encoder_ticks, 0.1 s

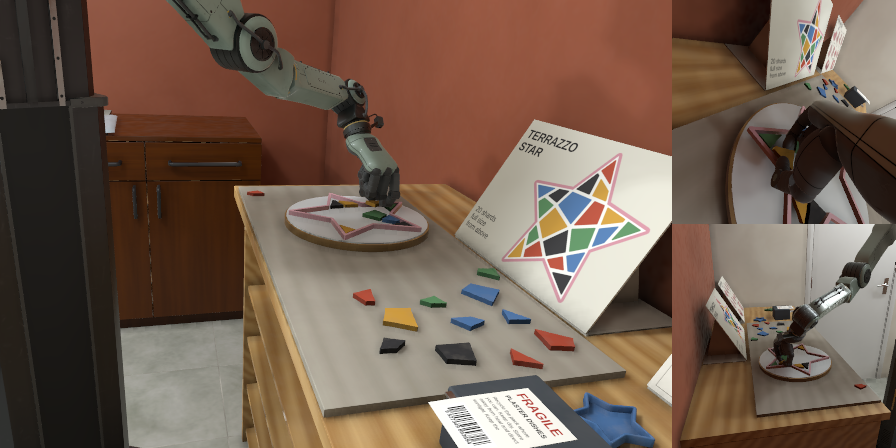R joints -91 45 32 -35 -90 111, 194 625 39, 0 0 -100, 96 -27 0, 7, tips 22 37 129, 24 73 131, 8 54 75, -14 52 67. Torso joints 784. Base. Camera 854 -368 409, -58 74 -34, 77 63 7
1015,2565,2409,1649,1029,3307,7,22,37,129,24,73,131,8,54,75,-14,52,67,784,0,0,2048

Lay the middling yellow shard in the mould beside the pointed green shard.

1015,2565,2409,1649,1030,3307,6,22,37,129,24,73,131,8,53,76,-14,52,67,784,0,0,2048
